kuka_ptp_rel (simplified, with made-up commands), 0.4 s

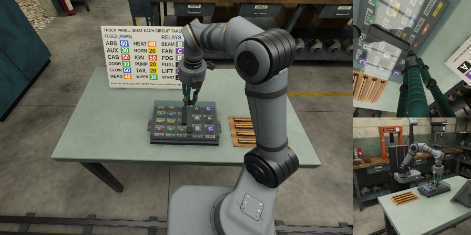R joints 31 -65 25 88 -23 79 -151, 512 129 91, 0 0 -100, 30 95 0, 24. Torso joints 622. Base. Head 2 54. Camera 13 170 647, 59 2 -81, 3 -100 0

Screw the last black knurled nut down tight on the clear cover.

PTP_REL {A1 1.97, A2 -2.32, A3 1.33, A4 -2.19, A5 -0.54, A6 1.46, A7 42.98}
GRIP(14.9)
